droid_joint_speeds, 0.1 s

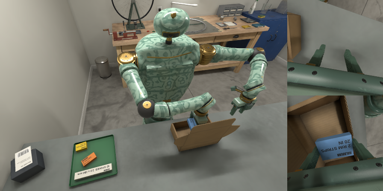R joints 81 -7 -88 87 114 -115 45, 359 109 113, -1 -2 -100, -100 6 1, 82. L joints 80 85 -83 127 114 -103 78, 341 386 141, 1 4 -100, -6 100 4, 51. Torso joints 373. Base. Camera 751 -244 824, -69 9 -72, 16 99 -3

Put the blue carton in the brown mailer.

[-0.02, -0.65, 0.10, -1.08, -0.04, 0.01, -0.55, 0.30, 0.00, -0.01, 0.00, -0.01, 0.00, 0.00, 0.00, 0.54, 0.000, 0.000, 0.000, 0.00]
